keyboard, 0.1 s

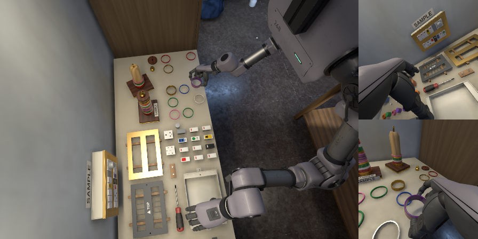R 97 1009 614, -28 88 -37, -75 4 66, 34, tips 15 14 114, 24 82 118, 5 44 67, -11 41 59, -27 38 54. L 86 804 -31, 0 100 0, 95 0 30, 96, tips 15 12 123, 26 -105 124, 5 -106 125, -16 -106 122, -40 -102 103. Base. Camera 1062, 0 93 36, 100 0 0

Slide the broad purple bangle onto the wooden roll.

R> a15 r19 w1 q2 x15 middle 0 0 -2 ring 0 0 -2 little 0 1 -2
